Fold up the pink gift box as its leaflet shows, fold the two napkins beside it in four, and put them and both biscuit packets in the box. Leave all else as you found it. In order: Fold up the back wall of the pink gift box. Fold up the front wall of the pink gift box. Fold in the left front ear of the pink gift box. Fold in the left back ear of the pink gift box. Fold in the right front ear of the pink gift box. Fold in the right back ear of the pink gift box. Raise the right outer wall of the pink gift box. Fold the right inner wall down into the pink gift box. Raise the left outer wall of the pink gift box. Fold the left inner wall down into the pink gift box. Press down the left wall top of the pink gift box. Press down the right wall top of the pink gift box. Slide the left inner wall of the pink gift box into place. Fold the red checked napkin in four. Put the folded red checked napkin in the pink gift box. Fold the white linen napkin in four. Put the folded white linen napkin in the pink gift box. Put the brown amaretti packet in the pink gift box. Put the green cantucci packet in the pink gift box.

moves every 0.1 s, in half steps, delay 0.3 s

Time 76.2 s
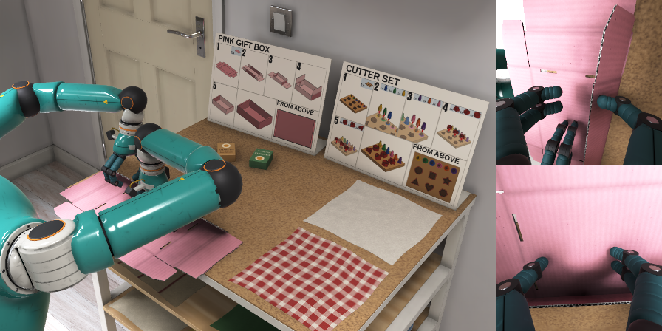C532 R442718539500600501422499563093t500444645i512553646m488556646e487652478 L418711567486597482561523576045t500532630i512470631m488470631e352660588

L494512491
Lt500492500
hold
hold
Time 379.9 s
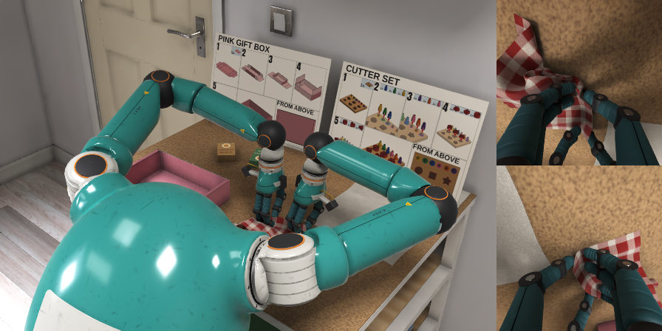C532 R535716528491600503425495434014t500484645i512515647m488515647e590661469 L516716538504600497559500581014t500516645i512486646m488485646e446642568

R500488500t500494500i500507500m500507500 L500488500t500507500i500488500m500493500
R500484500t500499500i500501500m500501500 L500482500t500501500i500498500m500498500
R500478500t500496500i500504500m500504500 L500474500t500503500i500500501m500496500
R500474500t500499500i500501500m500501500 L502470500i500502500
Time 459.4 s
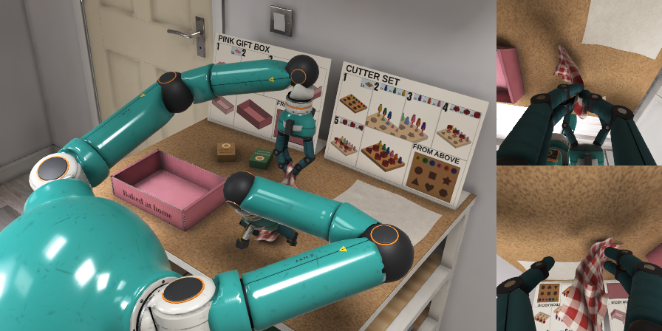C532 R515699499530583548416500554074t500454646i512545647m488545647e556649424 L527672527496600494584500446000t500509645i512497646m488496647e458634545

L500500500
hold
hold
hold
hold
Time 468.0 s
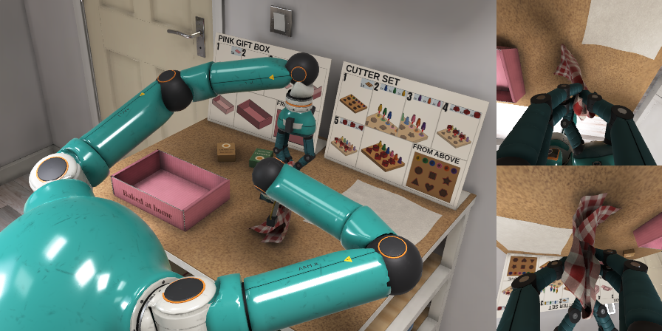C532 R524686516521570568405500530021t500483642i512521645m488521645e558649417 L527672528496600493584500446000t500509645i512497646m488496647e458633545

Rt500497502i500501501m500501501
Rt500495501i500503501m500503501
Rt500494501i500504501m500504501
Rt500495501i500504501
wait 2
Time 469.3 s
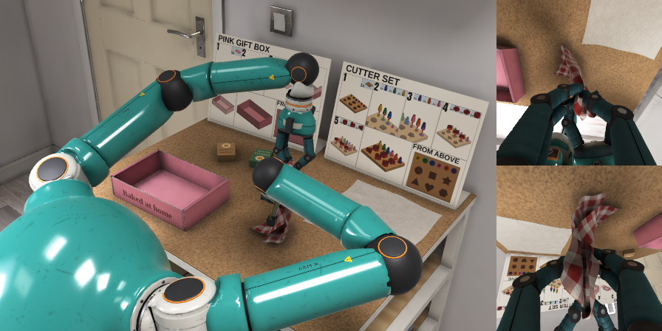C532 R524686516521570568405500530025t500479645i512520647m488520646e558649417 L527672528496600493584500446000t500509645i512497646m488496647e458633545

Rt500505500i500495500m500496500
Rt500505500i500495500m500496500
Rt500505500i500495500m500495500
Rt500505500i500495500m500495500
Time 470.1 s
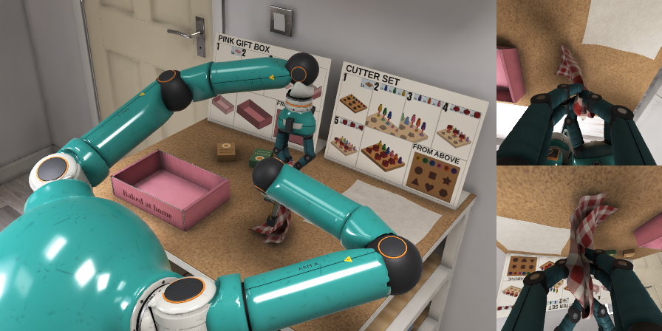C532 R524686516521570568405500530003t500490645i512509647m488511646e558649417 L527672528496600493584500446000t500509645i512497646m488496647e458633545

Rt500502499m500494499
Ri500496498m500494499
Rt500509496i500491496m500495498
Rt500516493i500487494m500492496
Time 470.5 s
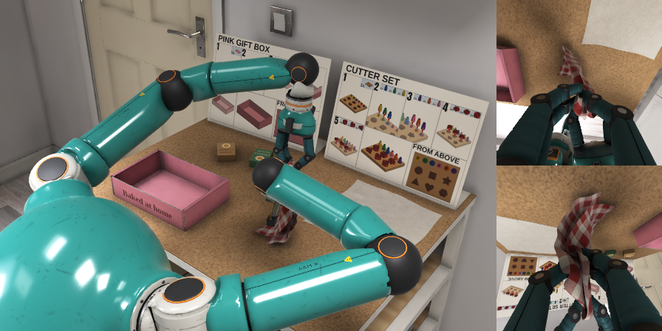C532 R524686516521570568405500530000t500493647i512507649m488506647e558649417 L527672528496600493584500446000t500509645i512497646m488496647e458633545

Rt500520490i500484492m500488493
hold
Rm500488494
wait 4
R496496501 L496496503
R495492503498502500500 L495494503
R491488504496504501500 L493492504
R491488504495504503500 L493490505
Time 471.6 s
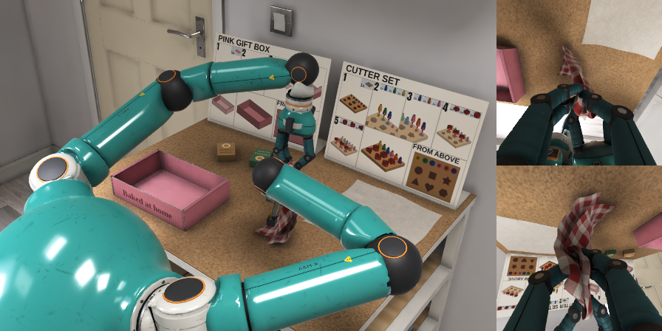C532 R524686516521570568405500530000t500493646i512505648m488505647e558649417 L527672528496600493584500446000t500509645i512497646m488496647e458633545

R489488504493504504500 L493490505502502500500
R487486505491506504500 L493490504
R484482503489508506500 L491490504
R482482504487508507500 L489488506502502498500
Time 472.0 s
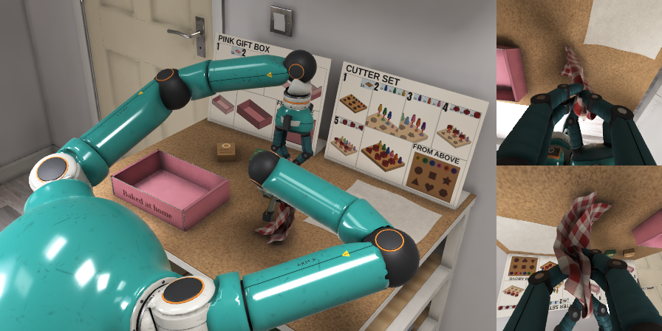C532 R522684516522572566405499532000t500493646i512505648m488505647e557647420 L525670528496600494584500446000t500509645i512497646m488496647e457632545

R481482506485510507500 L489488506
R479480506485510507500 L487488507e485484505
R479478506485510507500 L485490507502502500500e483482505
R477478509485510507500 L484488509e481486508
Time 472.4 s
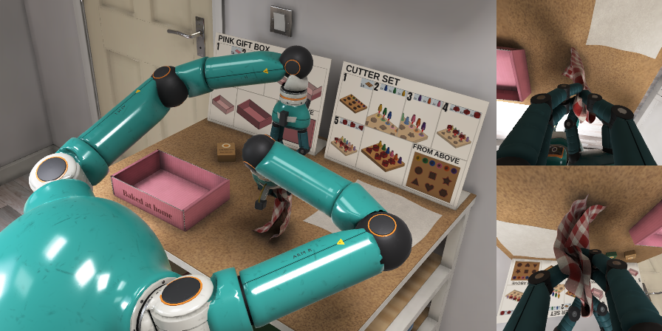C532 R519681517522578559407498537000t500494646i512505648m488505647e554643426 L523668530497600495583500445000t500509645i512497646m488496647e455631546

R475478509485510507500 L482488510502502500500e481488508
R475478509485510507500 L482490510502502500500
R474478511485510507500 L482488510502502498500
R474478511487510507500 L479486508
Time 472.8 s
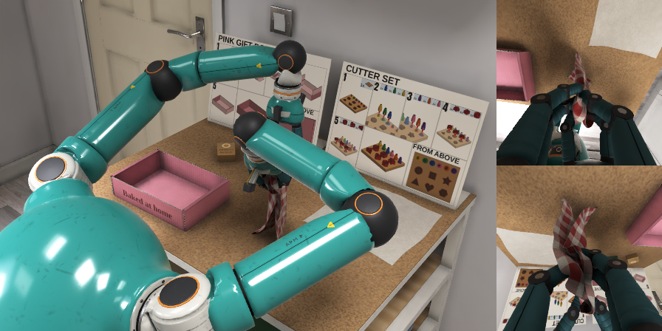C532 R514676518522585548410498544000t500494646i512505648m488505647e550638434 L520665531498600496583500444000t500509645i512497646m488496647e451628548

R474478511487508507500 L480488510502500500500
R474480511487508507500 L480490510502500500500
R476482511489508506500e471480528 L480490510502502500500
R476484511491508506500e472480524 L479490508502502500500
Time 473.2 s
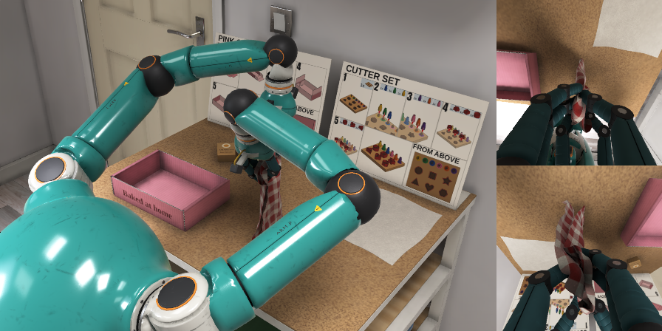C532 R508672520520591536414499551000t500494646i512505648m488505647e544634443 L516663533499600498582500443000t500509645i512497646m488496647e446626550

R478484511493506504500 L479490508
R478488511493504504500 L479492508
R479488508495502503500 L482492510
R481492508 L483494507
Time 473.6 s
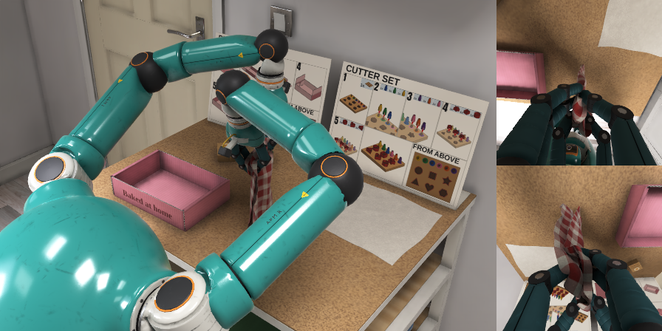C532 R503668522518595527417499556000t500494646i512505648m488505647e537629449 L511660535499600499582500442000t500509645i512497646m488496647e442625552

R483494507500502500500 L483494507
R485494507500502500500 L485496507
R485496507 L487496507
R487496507 L487496507
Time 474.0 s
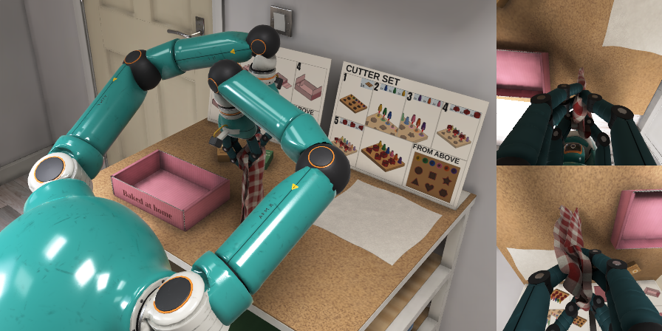C532 R498665524516596523418500558000t500494646i512505648m488505647e533628453 L507659537499600499582500442000t500509645i512497646m488496647e439624554

R489498506 L487498505
R489498504 L489498504
R489498504 L489498504
R491498504 L491498504
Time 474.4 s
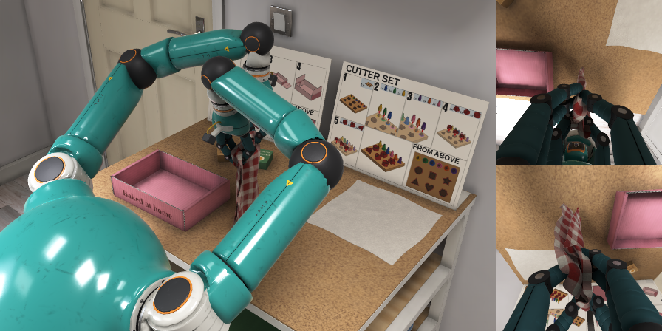C532 R495664525517596523419500558000t500494646i512505648m488505647e530627455 L504658539499600499582500442000t500509645i512497646m488496647e436624556

hold
L498500500
R500500500
hold
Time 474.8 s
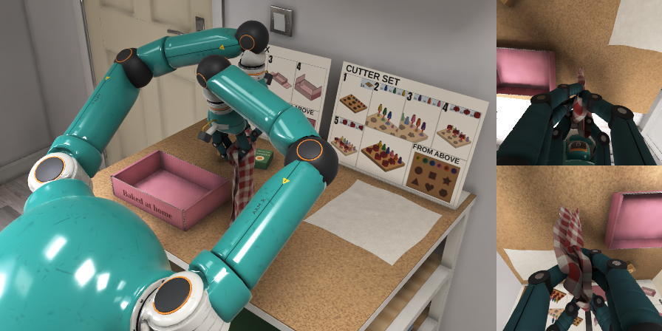C532 R492664526517596523419500558000t500494646i512505648m488505647e528627456 L502657540499600499582500442000t500509645i512497646m488496647e433624557

hold
hold
hold
hold
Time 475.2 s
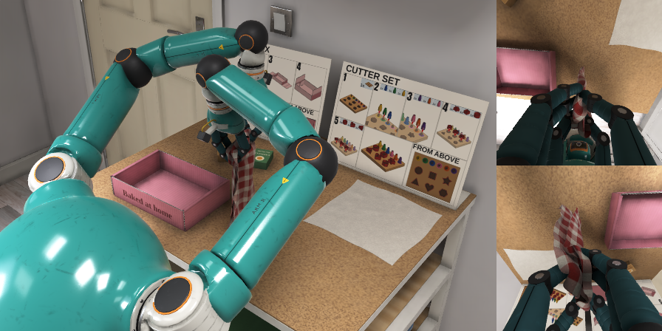C532 R492664526517596523419500558000t500494646i512505648m488505647e528627457 L501657540499600499582500442000t500509645i512497646m488496647e433624557

hold
hold
hold
hold
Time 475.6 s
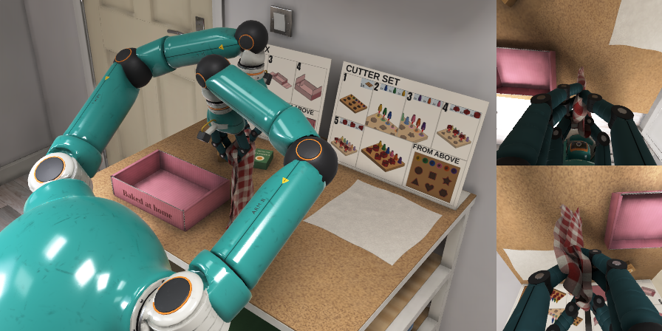C532 R492664526517596523419500558000t500494646i512505648m488505647e528627457 L501657540499600499582500442000t500509645i512497646m488496647e433624557

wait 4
L502500500
R504500497 L503500495502502498500 B500501501
R508500490500502500500 L508500490 B501502504
R511500485 L511500485500502500500 B502503507
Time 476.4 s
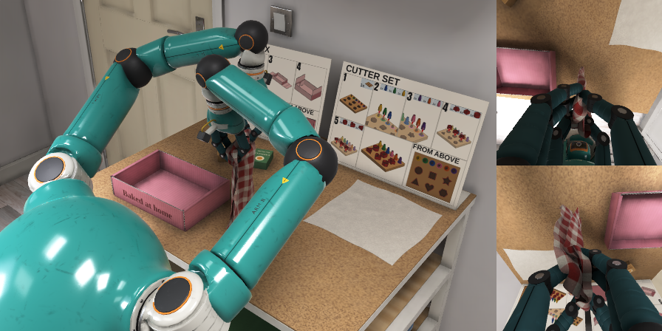C532 R492664526517596523419500558000t500494646i512505648m488505647e528627457 L501657540499600499582500442000t500509645i512497646m488496647e433624557

R515500483500504500500 L519500482500504500500 B502504510
R520500478500506500500 L524500475500506500500 B502506512
R523500471500506500500 L526500468500506500500 B503507514
R526500466498506500500 L530500465500506500500 B503508516
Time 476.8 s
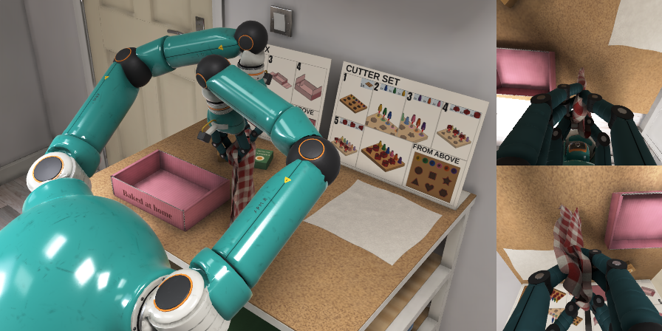C532 R493664526517596523419500558000t500494646i512505648m488505647e529627457 L502657539500600500581500442000t500509645i512497646m488496647e433624557

R529500464498508500500e528496466 L533500463500508500500 B503509518
R533500459500508500500e529492462 L536500456500508500500 B504510520
R532498457500508500500e531498461 L538498454500508498500 B504510521
R536500456500510500500e533502461 L542500453500510498500 B504511522
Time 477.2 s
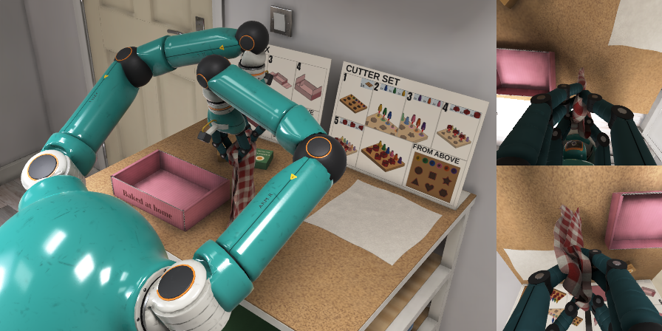C532 R493664526517596523419500558000t500494646i512505648m488505647e532627460 L502657539499600500581501442000t500509645i512497646m488496647e434624557

R538500454498510500500e533502459 L541500451500510500500 B504511523
R537500452498510500500 L541500449500510500500 B505512523
R536500454500510500500 L541502451500510500500 B505511523
R536500456500510500500 L541500451500510500500 B504511523
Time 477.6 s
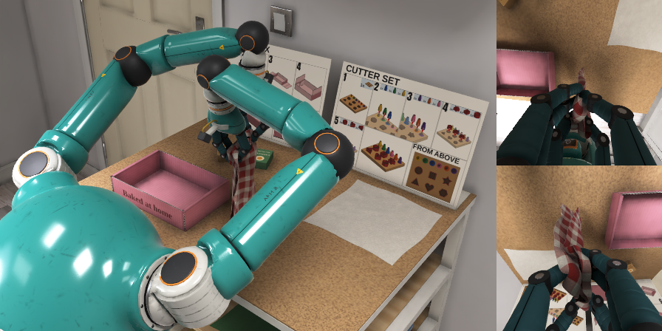C532 R493664526517596523419500559000t500494646i512505648m488505647e536627463 L502657539500600500581500441000t500509645i512497646m488496647e433623556

R534500456498508500500 L540498453500508500500 B504511522
R532500455498508500500 L536498454500508498500e536492464 B504510521
R531500459500508500500 L535500458500508498500 B504510519
R529500464500508500500 L533502463500508500500 B503509518
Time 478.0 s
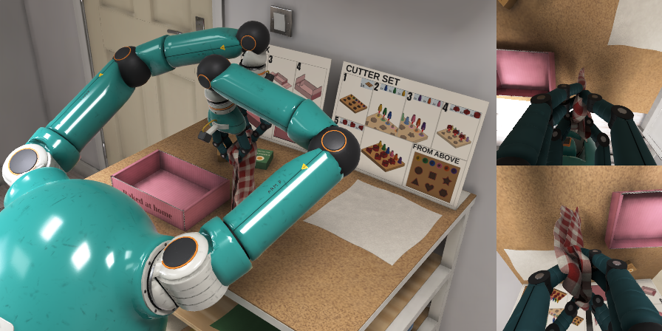C532 R493664526517596523419500559000t500494646i512505648m488505647e539627467 L502657539499600500581501441000t500509645i512497646m488496647e433622554

R524500469498506500500 L530500465500506500500 B503508516
R521500473498506500500 L524498469500504498500 B503506514
R520500478500506500500 L521500473500504500500 B502506512
R517500482 L517502482500504500500 B502505509
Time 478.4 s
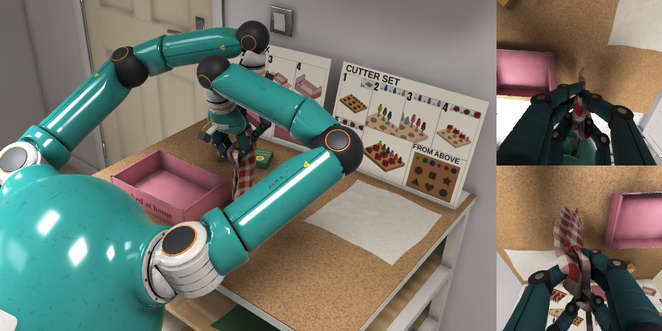C532 R493664526517596523419500559000t500494646i512505648m488505647e541628469 L502657539499600500581500441000t500509645i512497646m488496647e432622552

R509500486500502500500 L512500487 B501503506
R505500493 L507498493 B501501504
hold
hold
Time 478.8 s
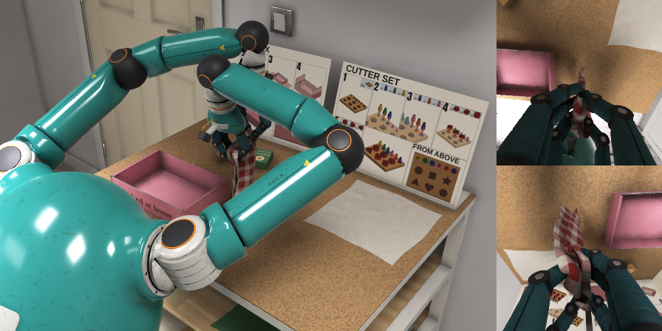C532 R493664526516596523419500559000t500494646i512505648m488505647e542629471 L502657539500600500581500441000t500509645i512497646m488496647e432622550

L500500500500502500500
hold
L500500500
hold
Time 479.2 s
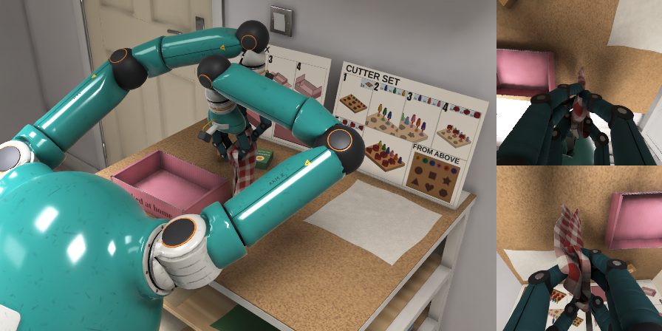C532 R493664526516596523419500559000t500494646i512505648m488505647e542629472 L502657539500600500581500442000t500509645i512497646m488496647e432622549

hold
hold
hold
hold
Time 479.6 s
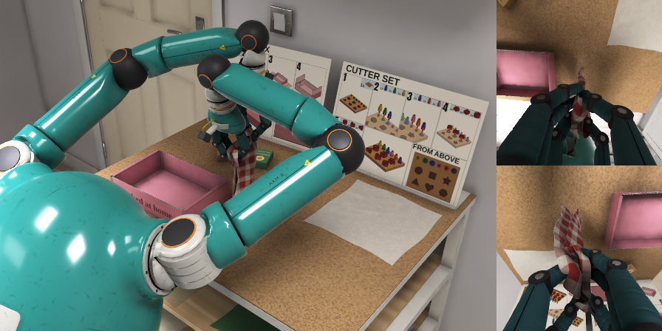C532 R493664526516596523419500559000t500494646i512505648m488505647e542629472 L502657539500600500581500441000t500509645i512497646m488496647e432622549

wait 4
R493500507 L493500507
R486500513e488486511 L486500513
R483502518e486482511 L483502518
R483502518e486484511 L483502518
R483502518 L481504518
R482500520 L481504518
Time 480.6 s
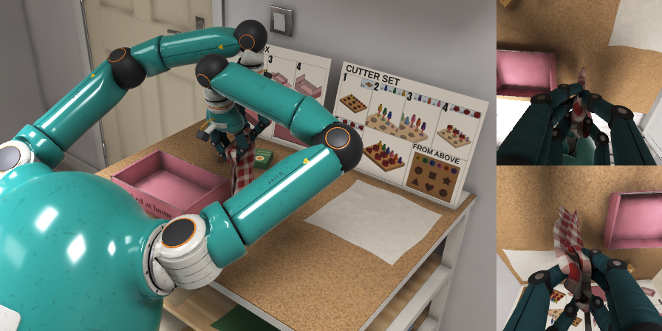C532 R492664528517596523419500559000t500494646i512505648m488505647e541628473 L501657541500600500581500441000t500509645i512497646m488496647e430622551

R480500520 L480502522
R478502521 L478502523
R476504523 L474502524
R474504525 L472504524
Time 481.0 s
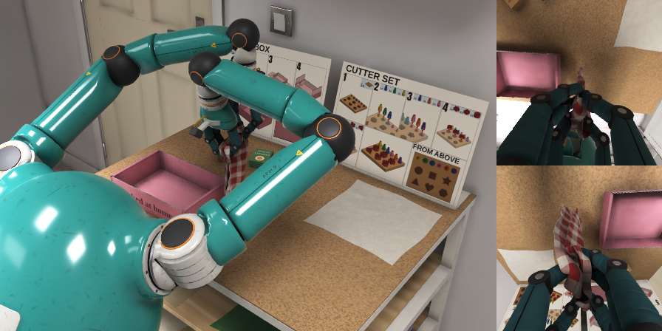C532 R488664532516596523419500559000t500494646i512505648m488505647e538625477 L497658545500600500581500441000t500509645i512497646m488496647e426622555

R471504526 L471506526
R468504525 L469506527
R465504527 L465504527
R463506530 L463506528
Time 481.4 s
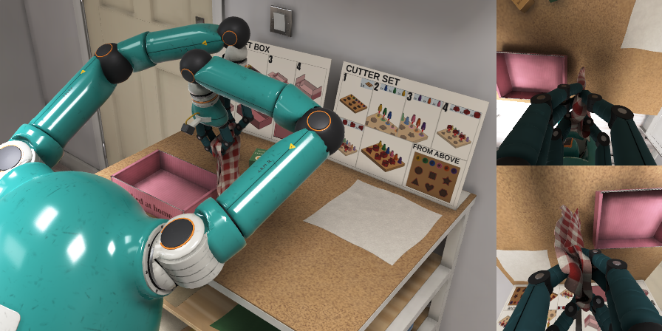C532 R482665537516596522419500559000t500494646i512505648m488505647e534625483 L492658550500600500581500441000t500509645i512497646m488496647e421622560

R461508530e465492529 L461508530
R459508531 L459508531
R457508531 L457510531
R456512533 L456512533
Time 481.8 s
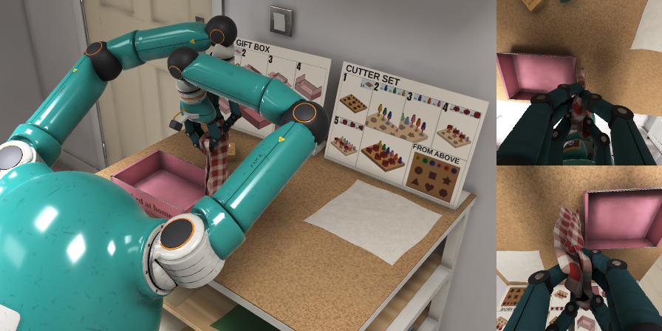C532 R475666542516596522419500559000t500494646i512505648m488505647e527625490 L484660556500600500581500441000t500509645i512497646m488496647e413624565

R456512533 L454514534
R456514533 L453514532
R456516533 L455516531
R454520534 L456518533e452508516
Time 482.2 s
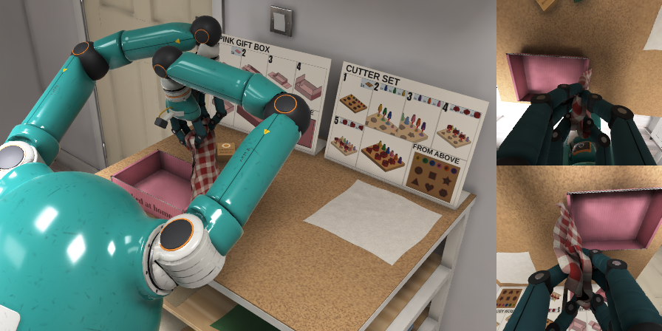C532 R465668549516596522419500559000t500494646i512505648m488505647e518625497 L475662563500600500581500441000t500509645i512497646m488496647e403626571

R456520533 L454520534498500502500e452510514
R455522531 L455522531e453510511
R457524531 L457524531e453514511
R459522531502500500500 L459524529
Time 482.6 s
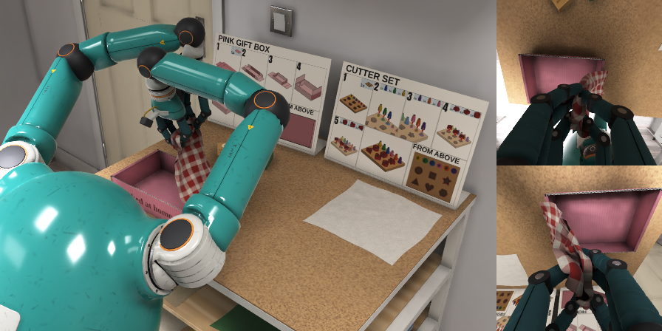C532 R456672556516596522419500559000t500494646i512505648m488505647e509626504 L465665570500600500581500441000t500509645i512497646m488496647e393628575

R461524528 L459524529
R462524526 L463522528
R463524528 L465524527
R464524525e458512515 L466524525
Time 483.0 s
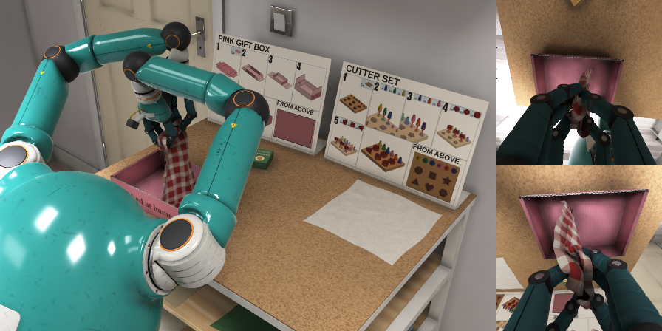C532 R446677563516596522419500559000t500494646i512505648m488505647e499629509 L455670576500600499581500441000t500509645i512497646m488496647e383631577

R468524523e461506510 L468524523
R471522520e465508509 L469524520
R475522519e469516510 L473524518
R477524517 L477522517
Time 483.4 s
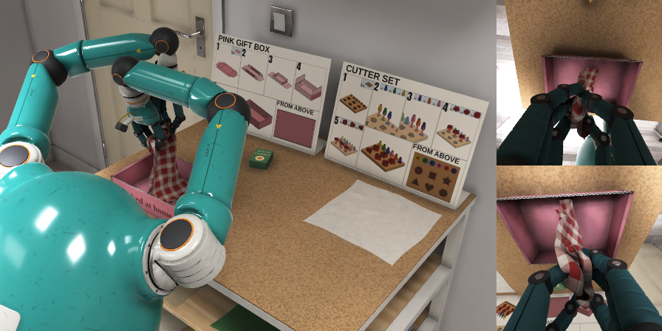C532 R438682569516596522419500559000t500494646i512505648m488505647e489632513 L447676582499600499581500441000t500509645i512497646m488496647e375634579

R478522515 L481522516
R482522514 L482522514
R484522511 L484520509
R485522509 L485522509
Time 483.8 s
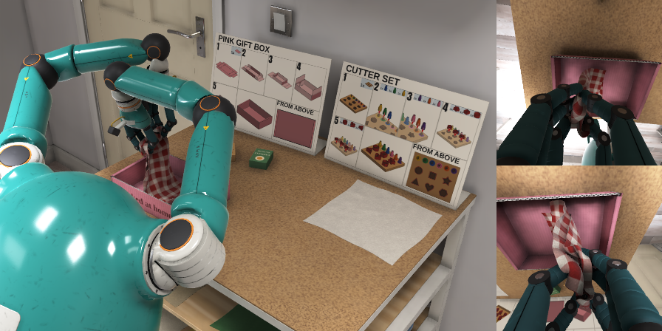C532 R432687573516596522419500559000t500494646i512505648m488505647e482635515 L441681586499600499581500441000t500509645i512497646m488496647e368637579

R489520508 L487522509
R489522508 L489520508
R489520508 L489520508
R491518506 L491520506
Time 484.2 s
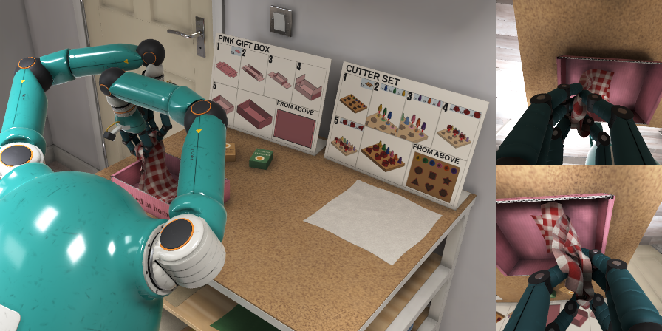C532 R428692576516596522419500559000t500494646i512505648m488505647e478638516 L438685589499600500581500441000t500509645i512497646m488496647e365639579

R495512503 L495512503
hold
hold
hold
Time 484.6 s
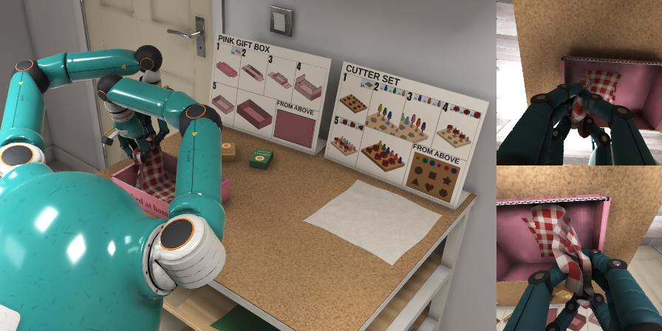C532 R426696577516596522419500559000t500494646i512505648m488505647e475641517 L435690591499600500581500441000t500509645i512497646m488496647e362641579

hold
R500504500 L498506500
R500510500 L496512501500500498500
R500512500498498500500 L494516501
R498512500 L494516501502498500500
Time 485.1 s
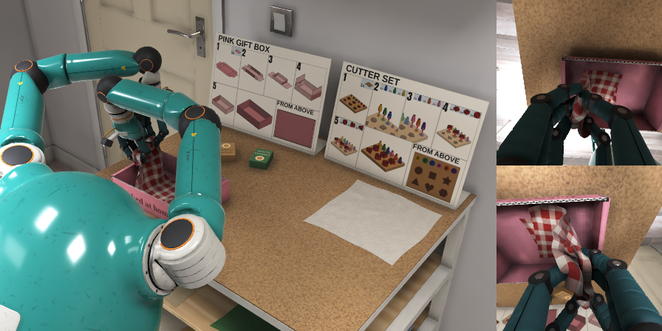C532 R426697577516596523419500559000t500494646i512505648m488505647e475642517 L435691591499600500581500441000t500509645i512497646m488496647e362641579

R498512500498500502500 L498516498502498500500
R500514500 L499516496
R504514497 L503518493
R505514493498500500500 L508518490
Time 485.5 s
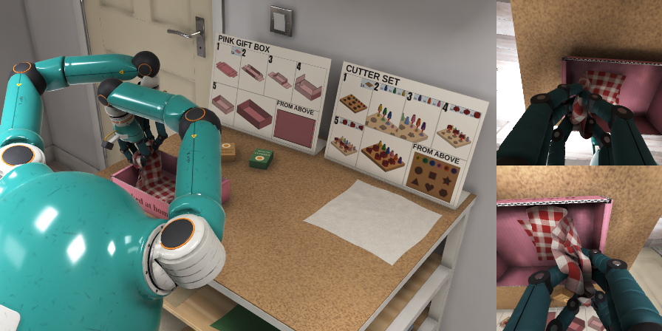C532 R426700577516596522419500558000t500494646i512505648m488505647e475643518 L434694591500600500581500442000t500509645i512497646m488496647e360642579

R508514488 L513518483e511498502
R511514485 L516520480
R513514485498500500500 L520520480
R513516483 L520522480
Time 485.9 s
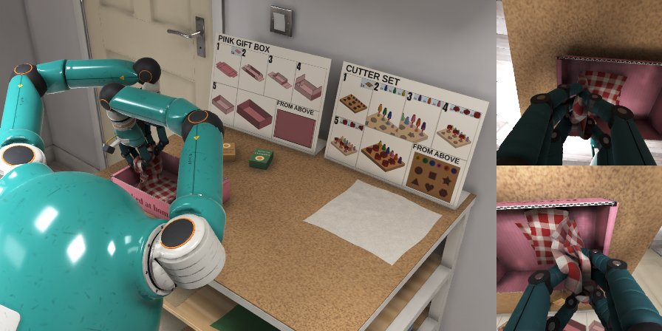C532 R426703576515597521419500558000t500494646i512505648m488505647e476645518 L435698589500600500581500442000t500509645i512497646m488496647e361644579

R513518483498500502500 L518522480
R513518483 L518522480
R513518485498500500500 L518524480
R511516485498500500500 L517524482
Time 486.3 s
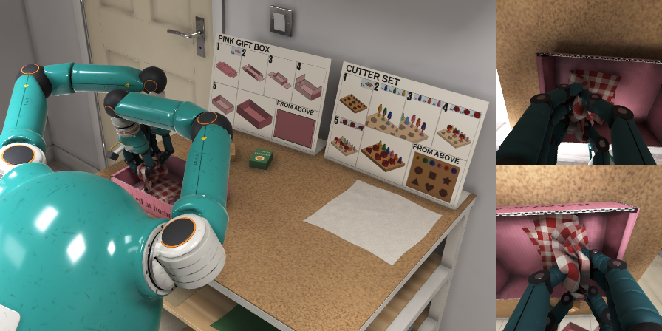C532 R429706573515597520419500558000t500494646i512505648m488505647e481646518 L440702585500600500581500442000t500509645i512497646m488496647e364644580

R511516485 L515522483
R509514486498500502500 L515520485
R510514488 L515520485
R510514490 L514520487
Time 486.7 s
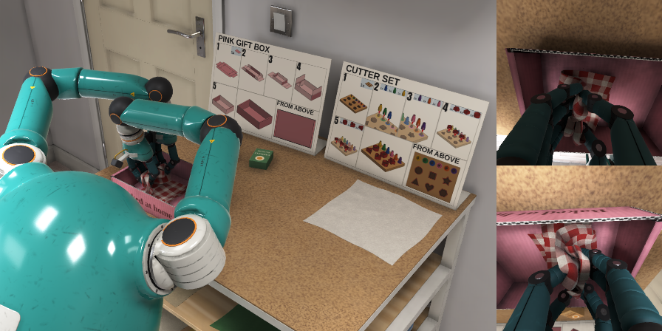C532 R432710570514597519419500558000t500494646i512505648m488505647e486648518 L443707581500600500581500442000t500509645i512497646m488496647e368646581

R508512490 L510518490
R506510491 L508516490
R507508493 L508512490
R505508493 L509512492
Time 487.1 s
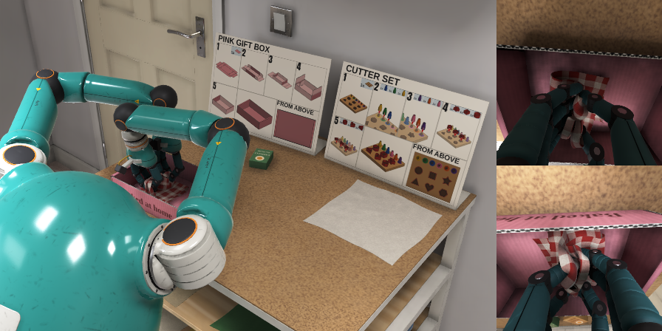C532 R434713567513597519419500558000t500494646i512505648m488505647e490649517 L447712578500600500581500442000t500509645i512497646m488496647e371648582

R505508495498500500500 L507512495
R505508495 L505510495
L504506497
R500502498
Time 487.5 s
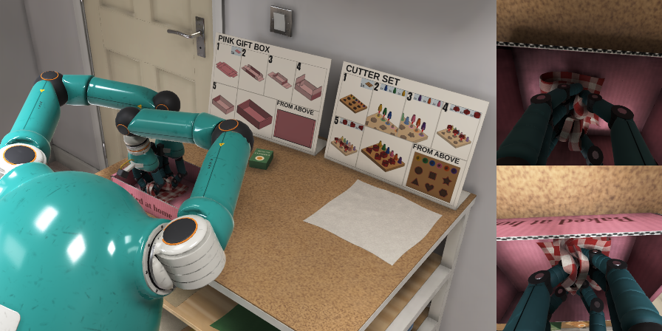C532 R435715566513597518419500558000t500494646i512505648m488505647e492650517 L448715576500600500581500442000t500509645i512497646m488496647e373650582

hold
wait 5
R502500498 L504502497
R504500497t500515493i500488494m500490495 L505502497t500488494i500507496m500509495
R505500497t500503497i500499497m500500498 L505500497t500498498i500498499m500499498
